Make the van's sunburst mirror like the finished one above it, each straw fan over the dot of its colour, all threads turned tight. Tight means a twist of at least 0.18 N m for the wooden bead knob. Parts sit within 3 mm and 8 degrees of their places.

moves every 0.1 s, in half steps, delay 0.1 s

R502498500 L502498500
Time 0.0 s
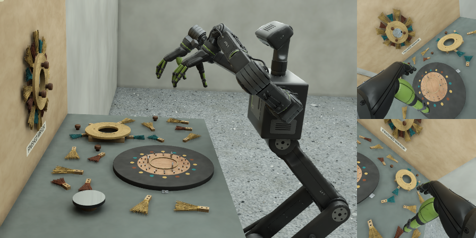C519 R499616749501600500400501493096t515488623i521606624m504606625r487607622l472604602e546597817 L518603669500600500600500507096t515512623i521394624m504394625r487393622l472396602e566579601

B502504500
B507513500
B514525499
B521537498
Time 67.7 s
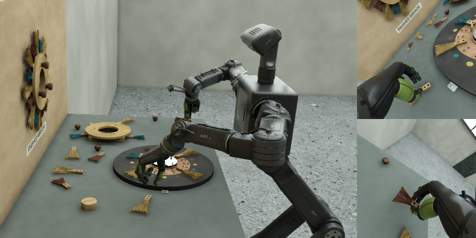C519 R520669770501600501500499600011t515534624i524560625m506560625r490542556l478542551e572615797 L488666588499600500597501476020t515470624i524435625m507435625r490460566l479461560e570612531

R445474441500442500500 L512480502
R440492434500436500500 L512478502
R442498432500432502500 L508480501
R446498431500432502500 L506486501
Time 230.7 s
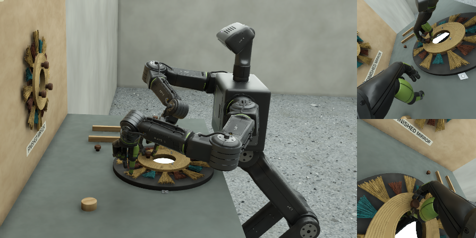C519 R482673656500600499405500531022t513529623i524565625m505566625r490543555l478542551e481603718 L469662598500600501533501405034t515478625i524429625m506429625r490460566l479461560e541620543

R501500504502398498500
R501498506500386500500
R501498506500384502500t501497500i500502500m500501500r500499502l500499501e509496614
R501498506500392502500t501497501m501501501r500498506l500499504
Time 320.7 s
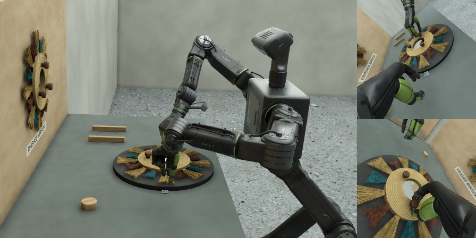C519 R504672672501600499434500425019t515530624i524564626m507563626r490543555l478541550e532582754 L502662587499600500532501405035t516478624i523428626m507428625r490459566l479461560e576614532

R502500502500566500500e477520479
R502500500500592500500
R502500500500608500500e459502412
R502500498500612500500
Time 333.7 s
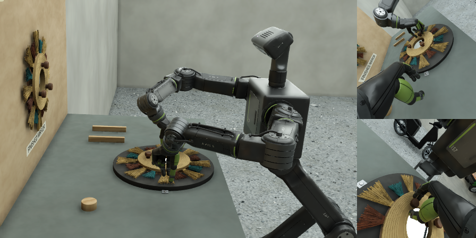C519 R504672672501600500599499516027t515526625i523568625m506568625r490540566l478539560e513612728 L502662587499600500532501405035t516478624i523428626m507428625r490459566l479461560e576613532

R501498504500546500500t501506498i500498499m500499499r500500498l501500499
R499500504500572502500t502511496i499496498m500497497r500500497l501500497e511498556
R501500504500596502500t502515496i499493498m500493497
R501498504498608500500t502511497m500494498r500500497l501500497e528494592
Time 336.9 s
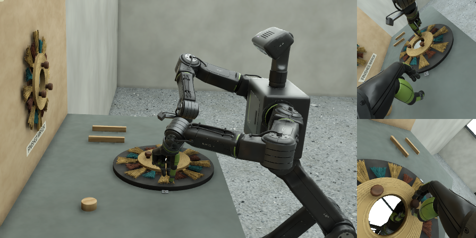C519 R504672672500600500463500593019t514530624i523565625m506565625r490543556l478541551e515596717 L502662587499600500532501405035t516478624i523428626m507428625r490459566l479461560e576613532

R502498502500500500500
hold
hold
hold
R500498500500498498500t503509498i499495499m500496499
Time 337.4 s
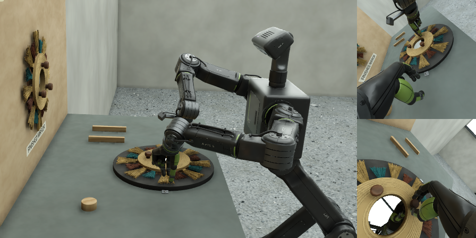C519 R504672672499600500463500593019t514530624i523565625m506565625r490543556l478541551e515596717 L502662587499600500532501405035t516478624i523428626m507428625r490459566l479461560e576613532

R500498500501492496500t501502500i500499500m500499500
R500498500500480498500t500498500i500502500m500502500
R500498500500464498500t500496500i500504500m500504500
R504500502500432498500t500494500i500506500m500505500r500499501l500499501
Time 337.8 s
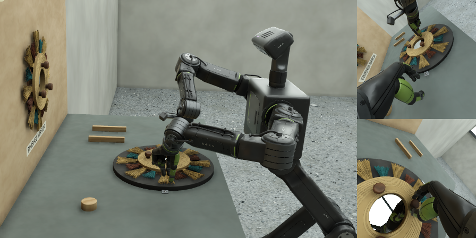C519 R504672671500600500449500586024t514528624i523567625m506567625r490543556l478541551e516595718 L502662587499600500532501405035t516478624i523428626m507428625r490459566l479461560e576613532

R505500505500404498500t501494500i500504500m500505500r500500503l501498503e509480552
R505498505500394500500m500503500r500499504l501498505
R503496504500392500500m500501500r500499503l500500504e519482583
R501498504500390500500r500497504l500500503
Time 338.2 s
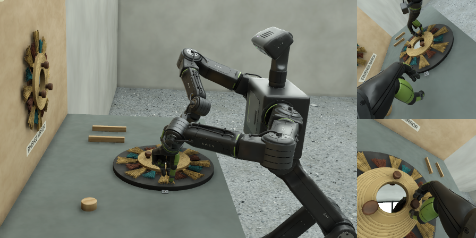C519 R504672672501600500404501528034t515522624i524571625m506572625r490542560l478539555e519591733 L502662587499600500532501405035t516478624i523428626m507428625r490459566l479461560e576613532

R501498504500390500500r500498504e533500605
R501498504500390500500l501500502
R499498504500392500500e543502592
R499498504498408500500r500500502l500500502
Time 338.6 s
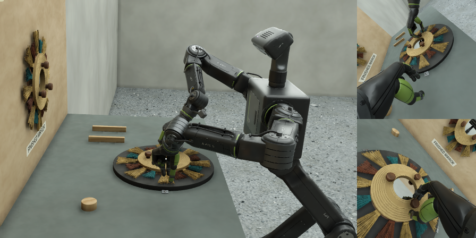C519 R505673672501600501414501449034t515522624i524571625m506572625r490540564l479540558e527591754 L502662587499600500532501405035t516478624i523428626m507428625r490459566l479461560e576614532

R500498502498426500500
R500498502500432500500r500500502e520460503
R498496502500440500500l501500501
R496494501498452500500e507478491
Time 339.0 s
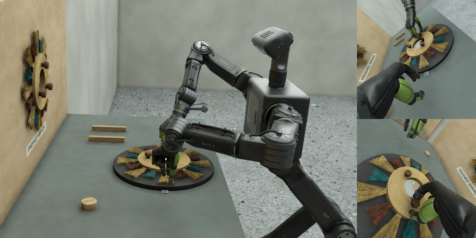C519 R505673673501600501450501413034t515522624i524571625m506572625r490540566l478540559e531584756 L502662587499600500532501405035t516478624i523428626m507428625r490459566l479461560e576613532

R498498500498456500500e496526516
R500498502500456500500e490562533
R501498504500456500500e488578533
R502500502500446500500e485594526
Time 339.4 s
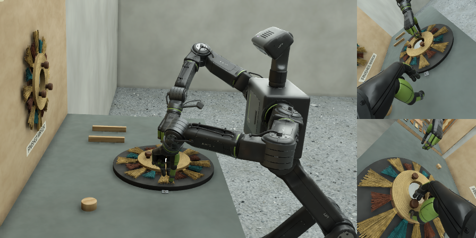C519 R504672672501600501480501402034t515522624i524571625m506572625r490540566l479540560e530594761 L502662587499600500532501405035t516478624i523428626m507428625r490459566l479461560e576614532

R502498500500428500500e477610509
R502498500498416500500
R502498502498404500500
R502498500500394502500e457534430
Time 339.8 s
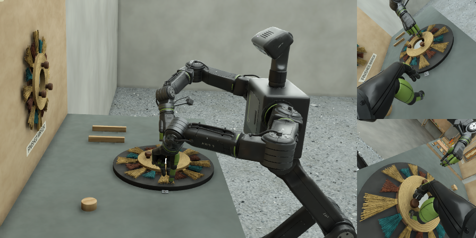C519 R504672673501600500539500408034t515522624i524571625m506571625r490540566l479540560e524613759 L502662587499600500532501405035t516478624i523428626m507428625r490459566l479461560e576613532

R500498498500388502500
R500498498500388500500e458508402
R502500500502390500500
R502498502502392502500e474486404
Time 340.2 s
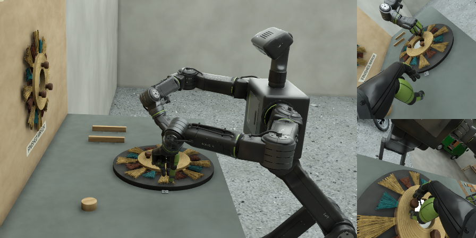C519 R504673672501600500594499465034t515522624i524571625m506571625r490540566l479540560e515616740 L502662587499600500532501405035t516478624i523428626m507428625r490459566l479461560e576614532

R502496502502408502500
R500496502502430502500
R500500502502462500500
hold
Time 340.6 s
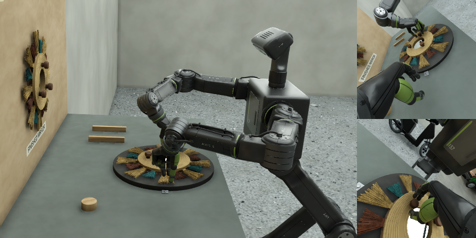C519 R503672672501600500599499517034t515522624i524571625m506572625r490540566l479540560e513614728 L502662587499600500532501405035t516478624i523428626m507428625r490459566l479461560e576614532

R501500504500498500500
hold
hold
R502496500500506502500t500505500i500494500m500494500
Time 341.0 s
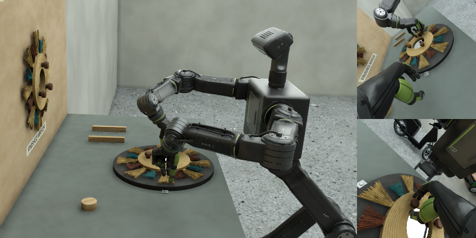C519 R503672672501600500598499518034t515522624i524571625m506572625r490540566l479540560e513615728 L502662587499600500532501405035t516478624i523428626m507428625r490459566l479461560e576614532

R502496500500512502500t500512500i500488500m500488500
R502498502500526502500e502496516
R501500504500546500500t500501499i500500499m500501499
R499500504500574500500t501505498i499499498m500500498r500501498l500500498e511500556
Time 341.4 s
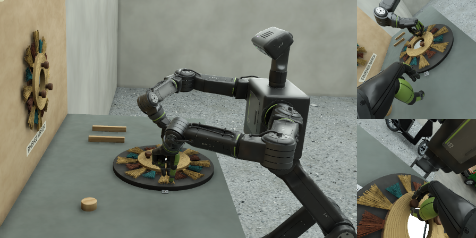C519 R504672672500600500600500498021t514529625i524565626m506565626r490540566l479540560e513614732 L502662587499600501532501405035t516478624i523428626m507428625r490459566l479461560e576613532

R499502504500596502500t503512495i498496497m500497496r500500497
R501498504500608502500m500495497l501500497e528496592
R503498504498610500500t502513497i499491498m500492498r500500497e536486593
R503498504498610500500t502512497r500500497l501501498
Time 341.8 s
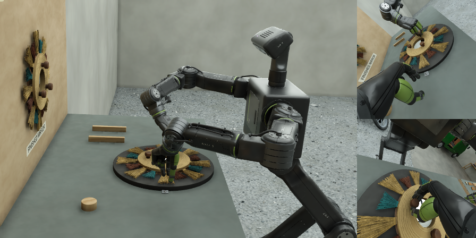C519 R504673672500600501572501430020t515531623i524566625m506565624r490540563l479540557e519613750 L502662587499600500532501405035t516478624i523428626m507428625r490459566l479461560e576613532

R504496502498608502500l500500498
R502498502498596502500t503513496r500500497l500500498e539460557
R502498502498584502500m499494498l500500498e532440534
R502498502500576502500
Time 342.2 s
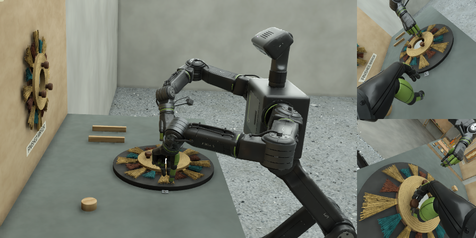C519 R504672672500600501508501400019t515530624i524565625m506564625r490540560l479540554e527604762 L502662587499600500532501405035t516478624i523428626m507428625r490459566l479461560e576613532

R502500502498566500500r500501497l500501498
R504500502498558500500
R504500502500554500500e507462491
R504500501500554500500r500501499l500501498e500500500
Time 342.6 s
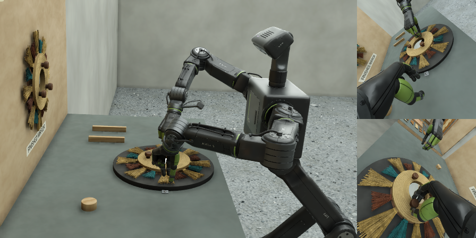C519 R504672672500600501464500407019t515530623i524565625m506564625r490541557l478541552e530594762 L502662587499600500532501405035t516478624i523428626m507428625r490459566l479461560e576613532

R504500501500562500500e491542507
R504500501500570500500e483564506
R502498500498578500500r500501499e475556487
R502498500498590500500
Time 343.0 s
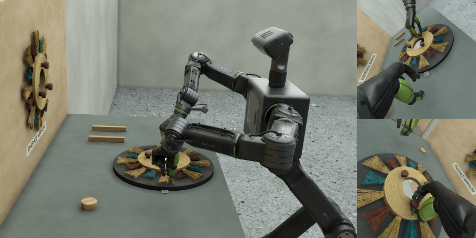C519 R504672672500600500424501435019t514530623i524565625m506564625r490541557l478542551e527603762 L502662587499600500532501405035t516478624i523428626m507428625r490459566l479461560e576614532

R502500498500600500500
R502498498500606500500e450502401
R502498498500610500500
R501498496500612500500e462500386
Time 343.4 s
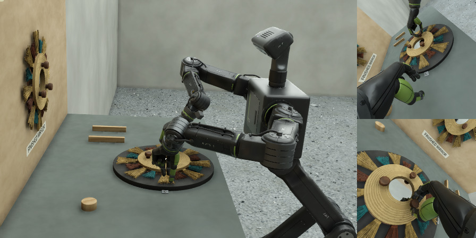C519 R505672672501600499400501506019t514530623i524564625m506564625r490542556l478542551e518605744 L502662587499600500532501405035t516478624i523428626m507428625r490459566l479461560e576613532

R502498496502610500500e477470384
R500498498502610500500e488466394
R500498498500608500500t505514496r499501500e495472411
R500498498500592500500e501478432
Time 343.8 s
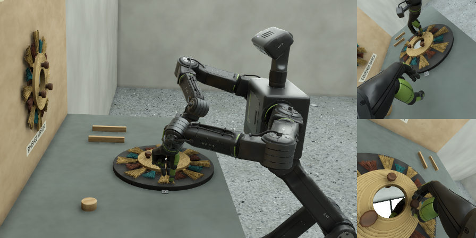C519 R504672672500600500435500576019t513530623i524564625m506564625r490542556l478542551e515599723 L502662587499600500532501405035t516478624i523428626m507428625r490459566l479461560e576613532

R500498500500570500500e504480450
R500498500500540498500
hold
Rt506514496i498493498
